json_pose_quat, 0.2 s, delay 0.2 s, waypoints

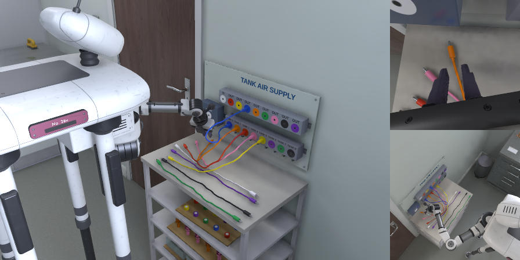R 807 175 82, 49 17 -85, 32 -95 -1, 22. Base. Camera -256 -932 924, 59 66 -47, 75 -66 0
{"arm": {"position": [0.807, 0.175, 0.082], "rotation": [0.046, -0.950, -0.154, -0.266], "gripper": 0.022}, "base": [0.000, 0.000, 0.000]}

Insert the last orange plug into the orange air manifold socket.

{"arm": {"position": [0.842, 0.194, 0.052], "rotation": [0.048, -0.949, -0.164, -0.266]}}
